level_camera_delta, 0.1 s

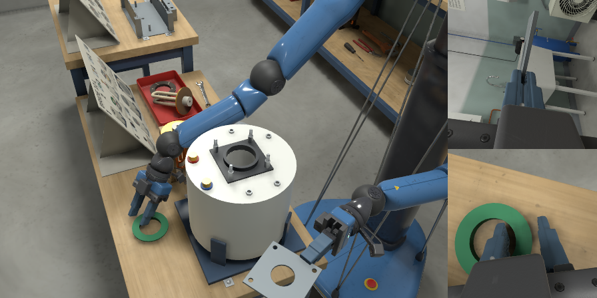R -226 969 737, -40 79 -47, -76 0 65, 38. L 181 776 485, -72 0 -69, 1 100 0, 5. Base. Camera 1691, 1 69 72, 100 -1 0

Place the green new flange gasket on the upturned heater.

R501500501500500500494 L500498500499500501495 B500500500
